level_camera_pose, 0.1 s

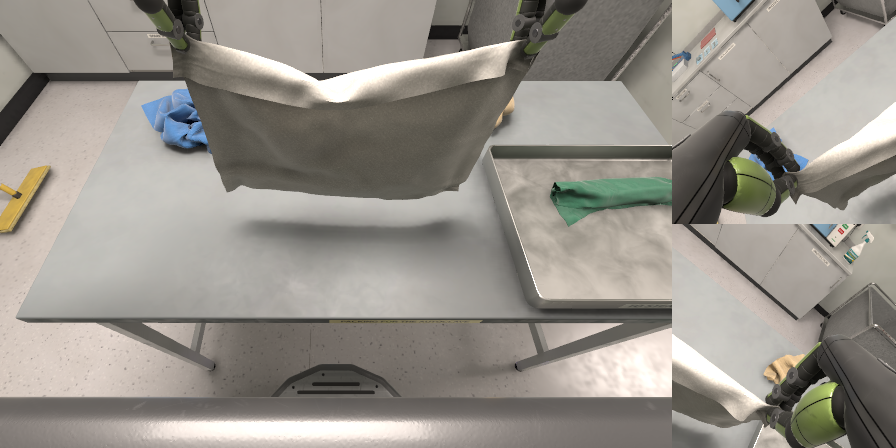R 187 173 326, -1 100 1, -6 -1 100, 0, tips 16 32 123, 23 44 124, 6 44 124, -10 43 56, -22 42 51. L -154 176 329, 0 100 0, -9 0 -100, 0, tips 16 -43 123, 23 -54 125, 6 -52 123, -11 -43 56, -22 -42 51. Base. Head 0 58. Camera 1326, 0 85 53, 100 0 0
R547543332499600501494499600000t500500500i500500500m500500500r500500500l500500500 L462544332500600500491500400000t500500500i500500500m500500500r500500500l500500500 B500500500 E500500

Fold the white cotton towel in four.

R547544330t502524490i496490495m498490493 L461545331t503477489i498513494m499508495l501501500
